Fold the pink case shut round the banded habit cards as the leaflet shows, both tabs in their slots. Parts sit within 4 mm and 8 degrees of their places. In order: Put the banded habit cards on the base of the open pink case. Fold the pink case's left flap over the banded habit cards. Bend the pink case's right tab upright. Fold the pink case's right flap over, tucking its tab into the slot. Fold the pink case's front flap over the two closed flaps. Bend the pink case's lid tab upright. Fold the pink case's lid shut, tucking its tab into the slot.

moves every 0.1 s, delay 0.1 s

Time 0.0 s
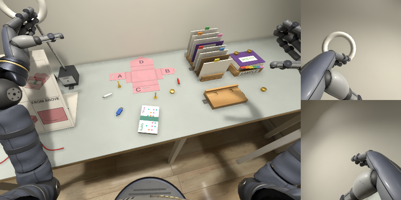C553 R576547329409491540540464584096t515488623i521606624m504606625r487607622l472604602e577627257 L421547355561493579577530443096t515512623i521394624m504394625r487393622l472396602e415625258

hold
Lm500502500
Li498500500m500519499r500511501l500502501
Li496500500m500544485r500542494l502524507
Li495500500m502554462r502563467l506554496
Lm502539457r503549448l507560468
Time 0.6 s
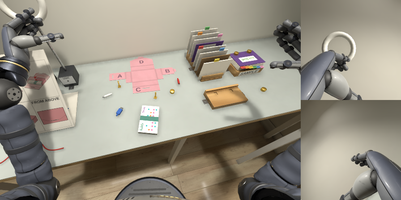C553 R576547329409491540540464584096t515488623i521606624m504606625r487607622l472604602e577627257 L421547355561493579577530443080t515512623i517394624m504440608r488439612l474425609e415625258

Li498500500m502516470l505537455
Ll501510466
Lm500501494
Lm500500496r500500498l500498495
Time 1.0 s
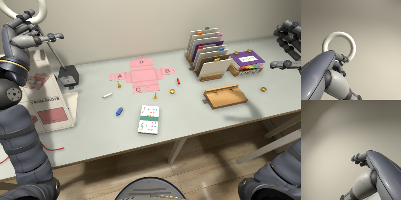C553 R576547329409491540540464584096t515488623i521606624m504606625r487607622l472604602e577627257 L421547355561493579577530443072t515512623i515395624m506456577r490460570l478462563e415625258

Rm500498500 Lr500499496l501499497
Ri498500500m500481499r500489501l500498501
Ri496500500m500456485r500458494l502476507 Lr500500498l500500499
Ri495500500m502446462r502437467l506446496 Lr500500499
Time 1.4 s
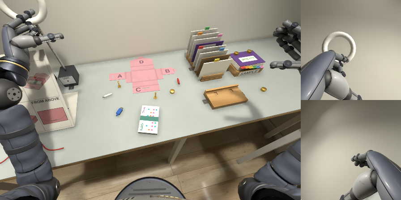C553 R576547329409491540540464584091t515488623i519605624m504582622r487588622l472597606e577627257 L421547355561493579577530443072t515512623i515394624m506456575r490460567l479461560e415625258

Rm502461457r503451448l507440468
Ri498500500m502484470l505463455
Rl501490466
Rm500499494
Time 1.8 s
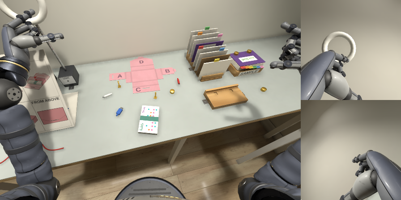C553 R576547329409491540540464584072t515488623i515605624m506544579r490539571l479538566e577627257 L421547355561493579577530443072t515512623i515394624m506456575r490460566l479461560e415625258

Rm500500496r500500498l500502495
R500497500r500501496l501501497 L500497500
R500491500r500501496e500491500 L500491500e500491500
R500483500r500500498l500500499e499482499 L500483500e500482499
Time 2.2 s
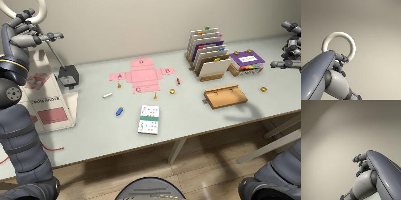C553 R576546329409491540540464584072t515488623i515606624m506544575r490540567l479539560e578627257 L421547355561493579577530443072t515512623i515394624m506456575r490460566l479461560e415625258

R500476499r500500499e501477500 L500476499e500477500
R500473499e504476502 L500473499e499477505
R500475500e503478502 L500475500e499478504
R500479501e500479501 L500479501e500479501
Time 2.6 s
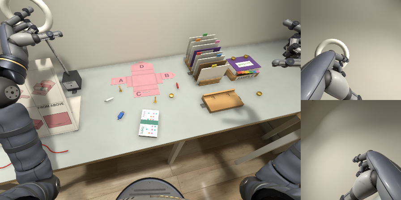C553 R576545329409491540540464584072t515488623i515606624m506544575r490540566l479539560e579626258 L421546355561493579577530443072t515512623i515394624m506456575r490460566l479461560e415625260

R500481500e498480500 L500481500e500480498
R500483499e497481498 L500483499e501481496
R500489499e495485496 L500490499e502485493
hold
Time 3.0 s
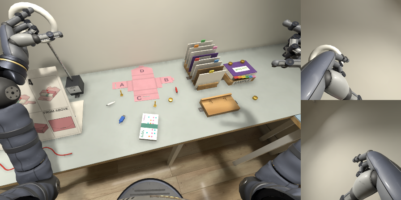C553 R576547329409491540540464584072t515488623i515606624m506544575r490540566l479539560e578627257 L421547355561493579577530443072t515512623i515394624m506456575r490460566l479461560e415625258

hold
L500500501
hold
hold
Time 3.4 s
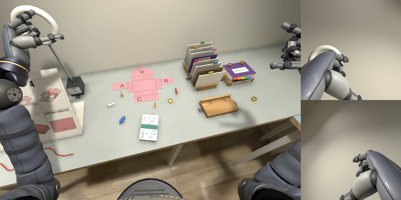C553 R576547329409491540540464584072t515488623i515606624m506544575r490540566l479539560e577627257 L421548355561493579577530443072t515512623i515394624m506456575r490460566l479461560e416626257

B500500498
R500500500 B500500492
B500500482
B500500472
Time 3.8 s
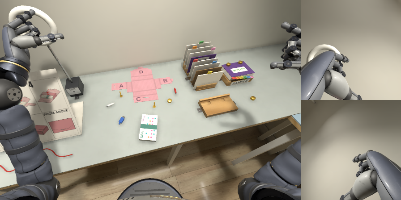C553 R576547329409491540540464584072t515488623i515606624m506544575r490540566l479539560e578627257 L421548355561493579577530443072t515512623i515394624m506456575r490460566l479461560e416626258

L502499500 B500500463
R501500499 B500500455
R501500499 B500500447
B500500441
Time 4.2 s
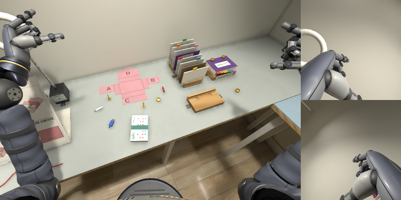C553 R576547329409491540540464584072t515488623i515606624m506544575r490540566l479539560e577627257 L421548355561493579577530443072t515512623i515394624m506456575r490460566l479461560e416626258

L501500501 B500500435
B500500429
B500500424
R501499499 B500500421
